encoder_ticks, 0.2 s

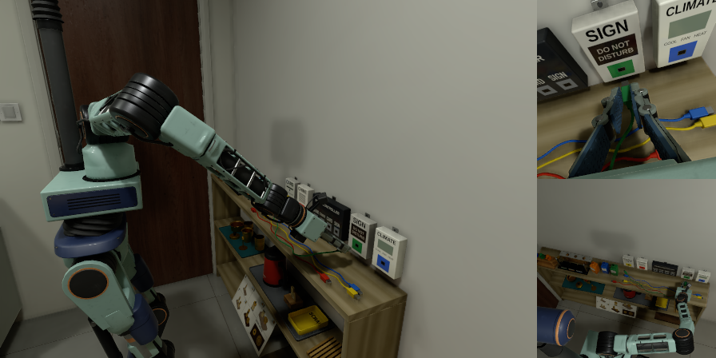R joints 78 77 50 100 -2 -13 109, 615 -314 78, 79 -2 -62, -2 -100 1, 14. Torso joints 427. Base. Camera 113 -924 501, 39 88 -28, 91 -41 0
2936,2929,2613,3188,2031,1904,3289,14,427,0,0,2048

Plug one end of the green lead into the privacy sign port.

2936,2938,2619,3173,2021,1923,3284,0,427,0,0,2048
